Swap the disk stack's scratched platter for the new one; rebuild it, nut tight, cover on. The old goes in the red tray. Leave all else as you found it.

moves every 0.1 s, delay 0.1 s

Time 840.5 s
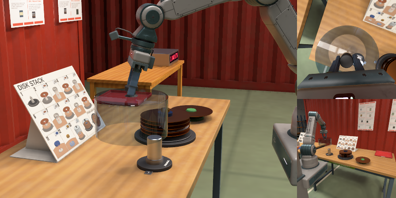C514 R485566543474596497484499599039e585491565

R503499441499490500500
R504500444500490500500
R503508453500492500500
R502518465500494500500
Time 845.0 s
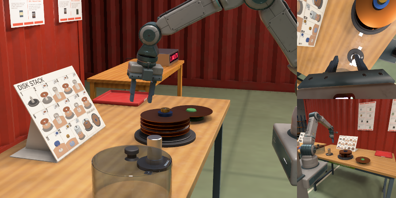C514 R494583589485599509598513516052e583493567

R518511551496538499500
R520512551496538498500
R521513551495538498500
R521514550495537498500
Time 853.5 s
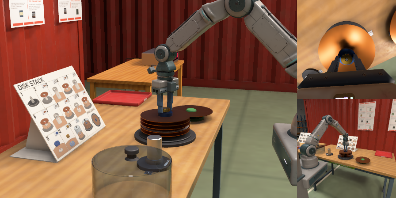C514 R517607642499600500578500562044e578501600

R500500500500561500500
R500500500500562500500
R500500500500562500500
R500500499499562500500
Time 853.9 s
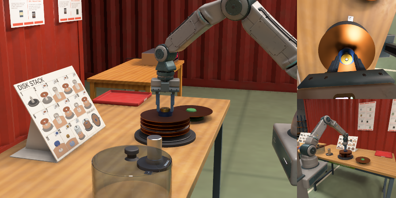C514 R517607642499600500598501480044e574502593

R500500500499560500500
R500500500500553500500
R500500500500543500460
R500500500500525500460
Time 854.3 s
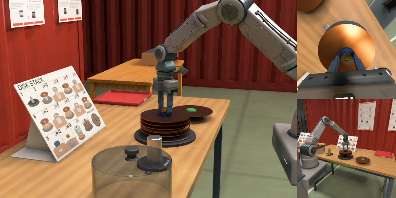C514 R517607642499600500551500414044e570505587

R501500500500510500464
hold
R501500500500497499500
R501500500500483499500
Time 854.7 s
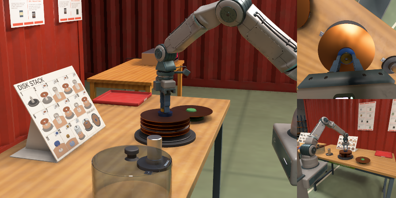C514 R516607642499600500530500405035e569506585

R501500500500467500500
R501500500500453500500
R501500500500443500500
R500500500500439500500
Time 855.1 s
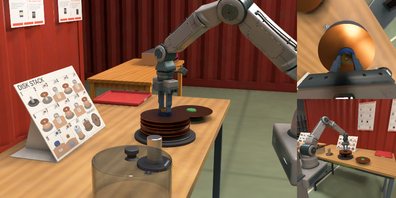C514 R517607642500600500565500424035e571504588

R500500500500438500500
R500500500500438500500
R500500501500438500500
R500500501500438500500
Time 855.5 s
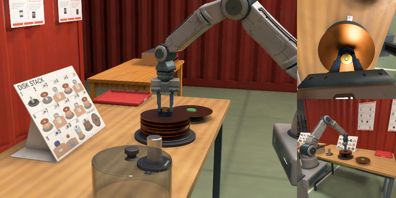C514 R517607642500600500600500501035e575502595

R499500501500438500500
R499500500500438500500
R499500500500438500500
R499500500500438500500
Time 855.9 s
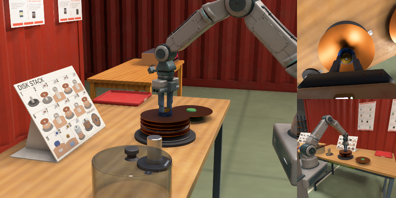C514 R517607642500600500563500578035e579501602

R499500500500438500500
R498500500500438500500
R498500500500438500500
R498500499500438500500
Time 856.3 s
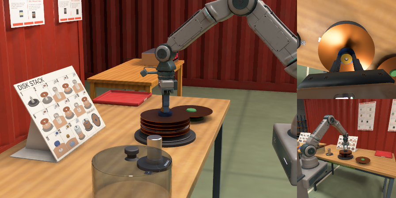C514 R517607642500600500481500598035e583501609

R499500499500438500500
R499500499500438500500
R499500499499438500500
R499500499499438500500
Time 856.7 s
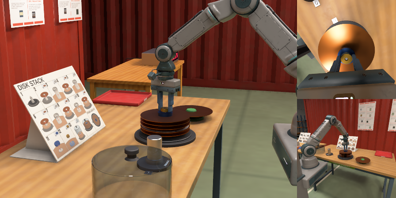C514 R517607643500600501412500548035e587502615

R499500498499438500500
R500500498500438500500
R500500498500440500500
R500500498499447500500
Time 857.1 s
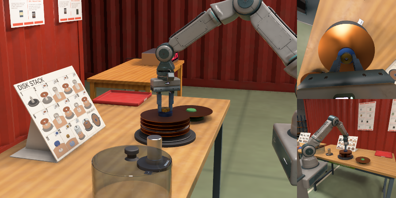C514 R517607643500600501407500463035e590504622

R500500499499457500500
R500500499500474500500
hold
hold
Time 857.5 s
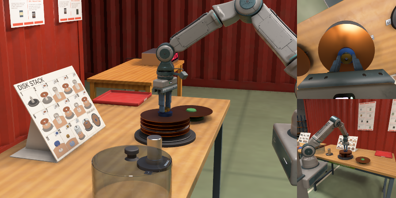C514 R517607643500600501445500416035e592506627

hold
R501500499499500500510
R501500499499500500509
hold
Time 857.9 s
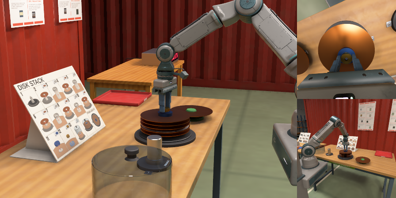C514 R517607642500600500447500415045e593506628

R500500500
R500500500500509500500
R500500500500524500500
R500500500500540500500
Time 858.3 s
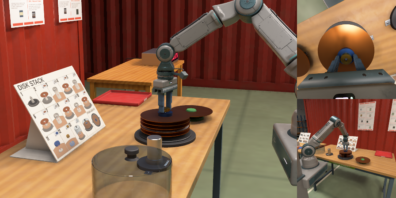C514 R517607642500600500440500420044e593506627

R500500500500553499500
R500500500500560499500
R500500500500562500500
R500500500500562500500
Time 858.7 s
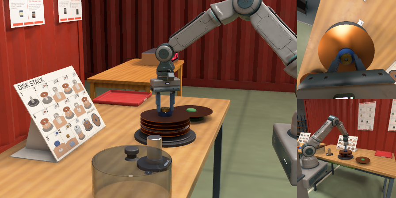C514 R517607642500600500401500483044e590504622

R500500500500562500500
R499499500500561499500
R500499500500561499500
R500500500500562500500
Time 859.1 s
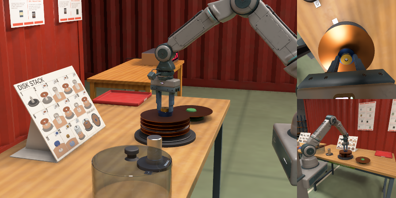C514 R517607642500600500424500565044e586502614

R500500500500562500500
R500500500500562500500
R500500500500562500500
R500500500500562500500
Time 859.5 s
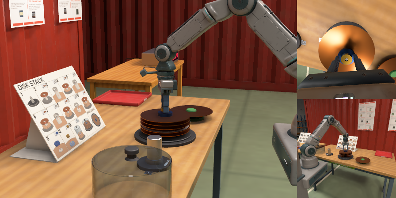C514 R517607642499600500502500600044e582501608

R500500500500562499500
R500500500500561499500
R500500500500561500500
R501500500500562500500
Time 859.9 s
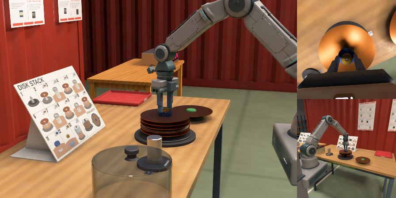C514 R516607642500600500578500563044e578501601

R501500500500562500500
R500500500500562500500
R500500499500562500500
R500500500500562500500
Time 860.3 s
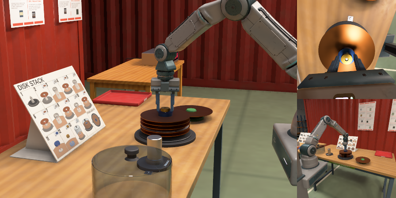C514 R517607642500600500598500480044e575502594

R500500500500561500500
R500500500500557500500
R500500500500549500500
R500500500500534500460
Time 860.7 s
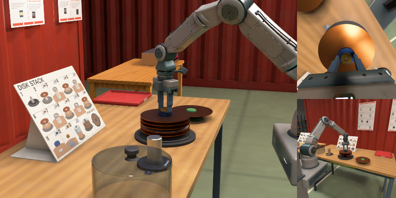C514 R517607642500600500551500414044e571505587

R500500500500516500460
R500500500500505500464
hold
R500500500500491500500
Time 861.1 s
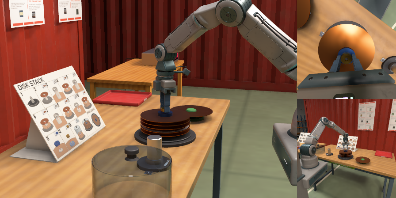C514 R516607642499600500530500405035e569506585

R500500500500475500500
R500500500500459500500
R500500500500448500500
R500500500500441500500
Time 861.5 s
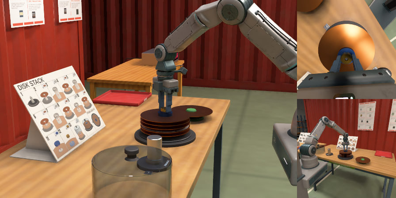C514 R517607642500600500565500424035e571505587

R500500500500438500500
R500500500500438500500
R500500500500438500500
R500500500500438500500
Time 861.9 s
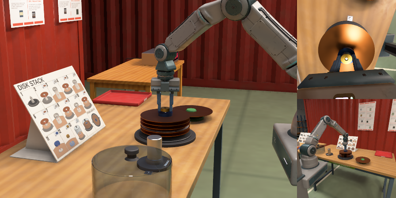C514 R517607642500600500600500501035e575502594

R499500500500438500500
R499500500500438500500
R499500500500438500500
R499500500500438500500
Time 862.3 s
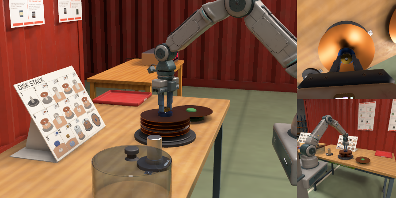C514 R517607642500600500563500578035e579501601

R499500500500438500500
R499500500500438500500
R499500500500439501500
R499500500500438501500
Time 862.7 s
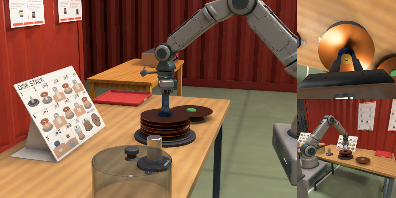C514 R517607642500600500480500598035e582501607

R499500499500438500500
R499500499500438500500
R499500499500438500500
R499500499500438500500
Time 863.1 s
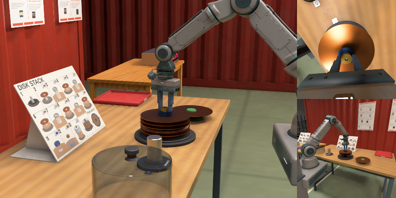C514 R517607643500600501412500548035e586501614

R499500499499438500500
R499500499499438500500
R500500499500438500500
R500500499500443500500
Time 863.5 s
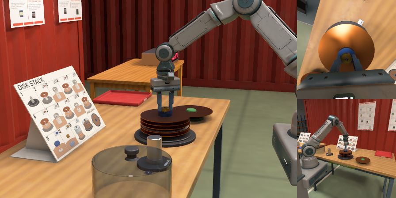C514 R517607643500600500407500462035e590503621

R500500499500451500500
R500500499500466500500
R500500499500483500500
hold
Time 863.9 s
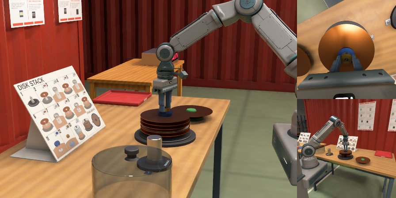C514 R517607643500600501445500416035e592506627

hold
R500500499500501500510
R500500499500501500509
hold
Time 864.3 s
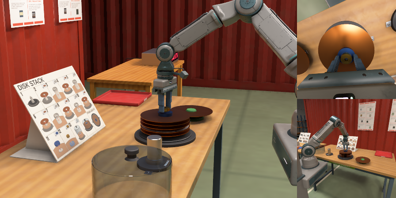C514 R517607642500600500446500416044e592506627

hold
R501500500500502500500
R500500500500516500500
R500500500500532500500
R500500500499547500500
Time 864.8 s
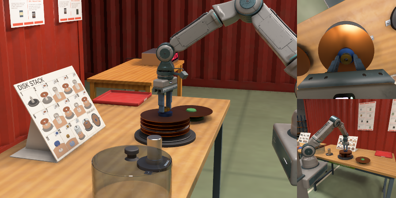C514 R517607642500600500439500420044e592505626

R500500500499556500500
R500500500500561500500
R500500500500562500500
R500500500500562500500
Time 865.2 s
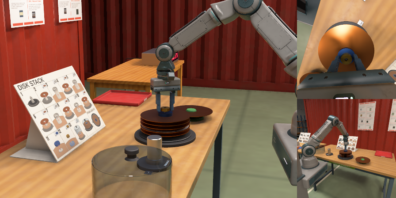C514 R517607642500600500402499483044e589503620

R500499500500562499500
R500499500500562499500
R500500500500562500500
R500500500500562500500
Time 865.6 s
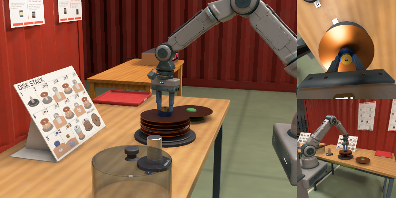C514 R517607642500600500424500565044e586501613

R500500500500561500500
R500500500500561500500
R500500500500562500500
R500500500500562500500
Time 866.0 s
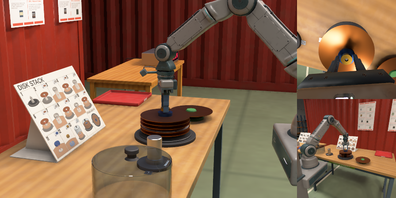C514 R517607642499600500501500600044e582500606

R500500499500562499500
R500500500499562500500
R500500500500562500500
R500500500500561500500
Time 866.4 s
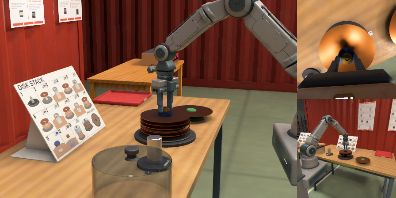C514 R517607642500600500578500563044e578501600

R500500499500561500500
R500500500500562500500e492503487
R501500500500562500500
R500500501500562500500
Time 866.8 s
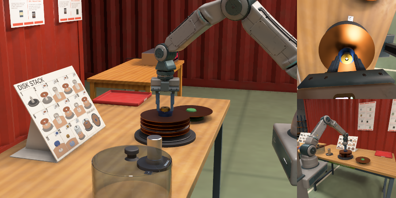C514 R517607642500600500598500480044e574502593

R500500500500560500500
R500500500500553500500
R500500500500543500460
R500500500500525500460
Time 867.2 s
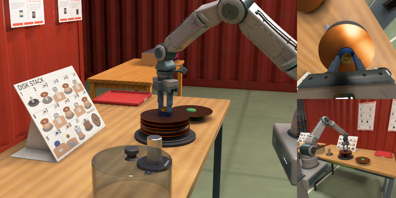C514 R517607642500600500551500414044e571504587

R500500500500510500465
hold
R500500500500497500500
R500500500500483500500
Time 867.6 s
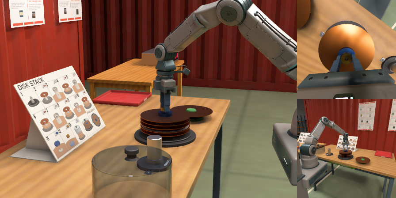C514 R516607642499600500530500405034e569505585

R500500500500468500500
R500500500500453500500
R500500500500443500500
R500500500500439500500
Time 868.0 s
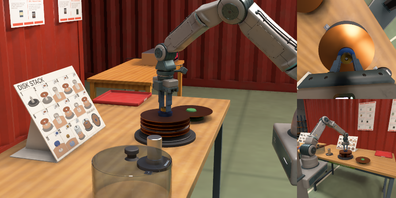C514 R517607642500600500565500424034e571504589

R500500500500438500500
R500500500500438500500
R500500500500438500500
R499500500500438500500
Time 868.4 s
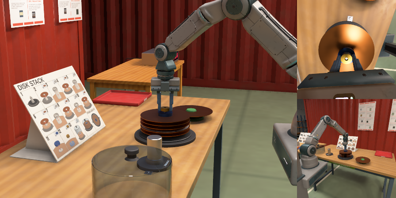C514 R517606642500600500600500501034e576502595

R499500500500438500500
R499500500500438500500
R499500500500438500500
R499500500500438500500
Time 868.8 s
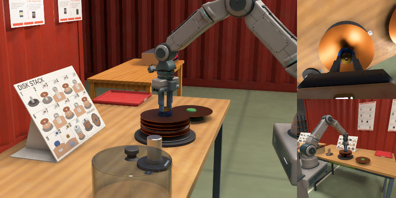C514 R517606642500600500563500578034e580500602

R499500500500438500500
R499500500500438500500
R498500500500438500500
R499500499500438500500
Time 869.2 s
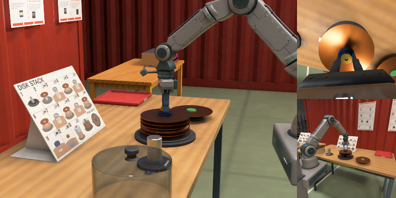C514 R517606642500600500480500598034e583500609

R499500499500438500500
R499500499499438500500
R499500499499438500500
R499500499500438500500
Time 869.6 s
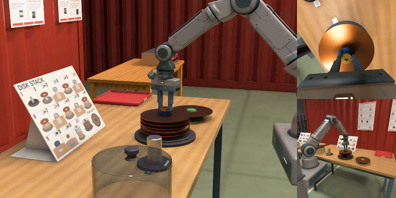C514 R517606643500600500412500547034e587501615

R499500499500439500500
R499500499499439500500
R500500499499439500500
R500500499500446500500
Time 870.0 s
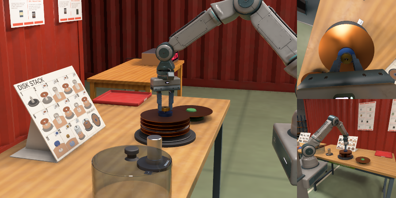C514 R517606643500600501407500463034e590504622

R500500499500457500500
R500500499500475500500
hold
hold
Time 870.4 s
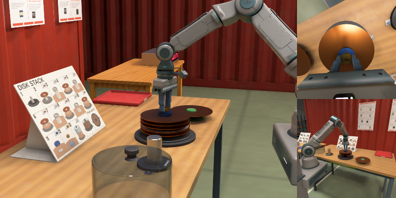C514 R517606643500600500445500416034e593506627

R500500499500500500500
R500500499500500500510
hold
hold
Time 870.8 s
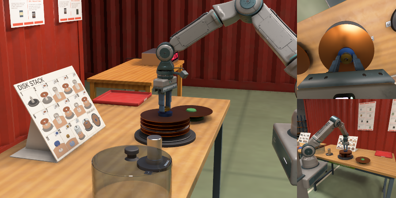C514 R517606642500600500446500416044e593506628

hold
R500500501500503500500
R500500500500516500500
R500500500500532500500
